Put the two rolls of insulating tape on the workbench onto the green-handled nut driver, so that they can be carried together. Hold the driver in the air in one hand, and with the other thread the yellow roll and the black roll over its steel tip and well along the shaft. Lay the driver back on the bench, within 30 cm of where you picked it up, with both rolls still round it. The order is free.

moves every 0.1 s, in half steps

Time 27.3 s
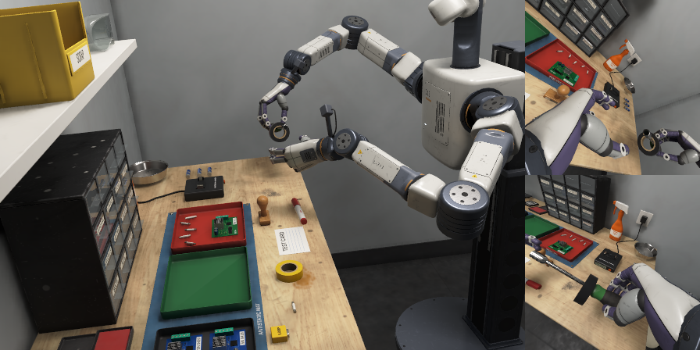C524 R498632643506592460402498481025t515526624i521565626m504567625r487567621l473562609e574579728 L505630587472516595591474532078t515500625i524407626m506406626r490459563l478461558e593634485

L497508386466492487500r500500502
L495510386464492487500
L493512390464492487500l501500500
L491512388466492487500e539460477
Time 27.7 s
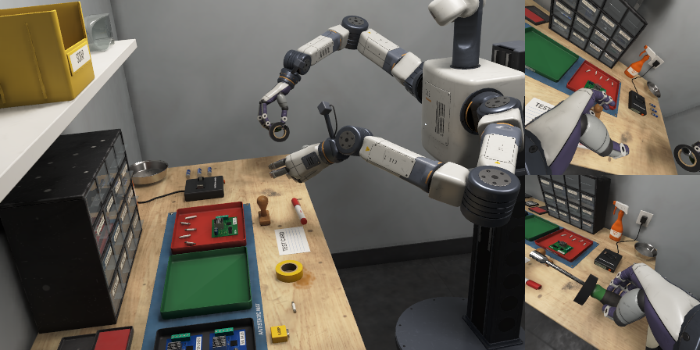C524 R498632643506592460402498481025t515526624i521565626m504567625r487567621l473562609e574579728 L504633561469542585587475544078t515500625i524407626m506406626r490459565l478461560e602624477

L493512388466492487500r500500501
L493512388466492487500
L493512388464492487500
L493512388464492487500
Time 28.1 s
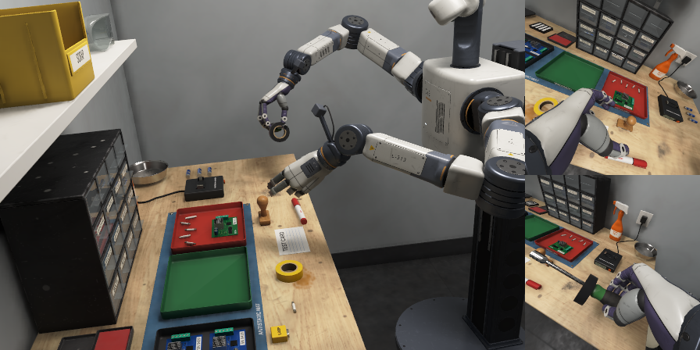C524 R498632643506592461402498481025t515526624i521565626m504567625r487567621l473562609e574579728 L503635542469560574583478552078t515500625i524407626m506406626r490460566l479461560e607619475

L493512390464492487500
L491512390466492489500
L491514390466492489500e502482498
L491520392464490487500
